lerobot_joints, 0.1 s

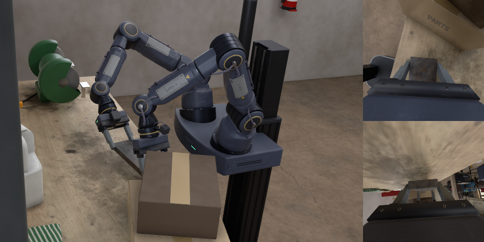R joints 9 58 33 88 13 42 82, 485 82 54, -15 81 -57, -98 -18 0, 70. L joints 3 31 7 103 -52 66 136, 445 298 52, -7 39 -92, 98 18 0, 70. Torso joints 535. Camera 975 1469 851, -42 -80 -43, -90 42 9
{"right_j1.pos": 9.4, "right_j2.pos": 57.8, "right_j3.pos": 32.6, "right_j4.pos": 88.4, "right_j5.pos": 12.7, "right_j6.pos": 42.2, "right_j7.pos": 81.8, "right_grip.pos": 64, "left_j1.pos": 2.7, "left_j2.pos": 31.2, "left_j3.pos": 6.9, "left_j4.pos": 103.4, "left_j5.pos": -52.2, "left_j6.pos": 66.4, "left_j7.pos": 135.8, "left_grip.pos": 64, "t1.pos": 534.7}

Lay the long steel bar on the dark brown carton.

{"right_j1.pos": 9.7, "right_j2.pos": 57.3, "right_j3.pos": 33.0, "right_j4.pos": 88.5, "right_j5.pos": 13.1, "right_j6.pos": 42.6, "right_j7.pos": 81.9, "right_grip.pos": 55, "left_j1.pos": 4.1, "left_j2.pos": 30.6, "left_j3.pos": 9.6, "left_j4.pos": 102.9, "left_j5.pos": -52.9, "left_j6.pos": 68.9, "left_j7.pos": 136.1, "left_grip.pos": 54, "t1.pos": 536.5}
